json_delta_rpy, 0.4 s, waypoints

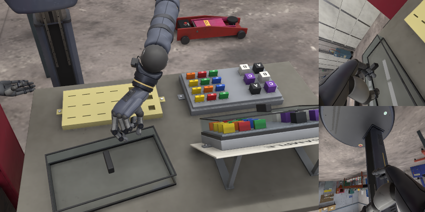R 60 -171 684, 5 98 20, -58 19 -80, 96, tips 15 -12 123, 21 106 124, 4 106 125, -13 107 122, -28 104 102. L 715 178 969, 38 6 -92, -20 98 -2, 28, tips 15 -25 124, 24 -68 125, 7 -68 125, -10 -40 66, -21 -39 60. Base. Camera 1305 79 1666, -68 21 -70, 29 96 0

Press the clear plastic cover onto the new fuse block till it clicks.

{"right": {"position": {"x": -0.4, "y": -0.2, "z": 0.3}, "rotation": {"roll": 0.0, "pitch": 0.0, "yaw": -0.5}}, "left": {"position": {"x": 36.2, "y": -73.7, "z": -8.0}, "rotation": {"roll": 0.6, "pitch": -3.4, "yaw": -8.6}, "thumb": {"thumb_x": 0.1, "thumb_y": -0.5, "thumb_z": 0.3}, "index": {"index_x": 0.0, "index_y": -0.1, "index_z": 0.0}, "middle": {"middle_x": 0.8, "middle_y": 0.6, "middle_z": -0.8}, "ring": {"ring_x": -0.1, "ring_y": -0.2, "ring_z": -0.5}, "little": {"little_x": 0.3, "little_y": 0.0, "little_z": 0.1}}}
